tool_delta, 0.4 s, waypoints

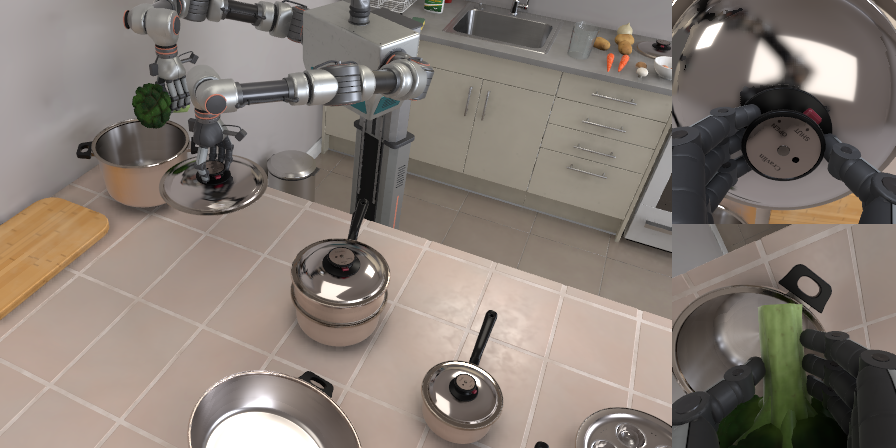R -437 873 1610, -2 100 -3, 75 -1 -66, 28, tips 0 -24 144, 23 22 146, 0 22 146, -23 22 147. L -272 889 1301, 0 100 0, -34 0 -94, 56, tips 0 38 144, 23 -28 146, 0 -35 147, -23 -29 146. Base. Camera 1182, 3 63 78, 100 -5 0

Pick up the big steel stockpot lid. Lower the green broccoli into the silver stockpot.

R502503497500499500485t500524491i500487496m500485495r500484493 L504500497500499500485t500474493i500512497m500523495r500513497 B513467477
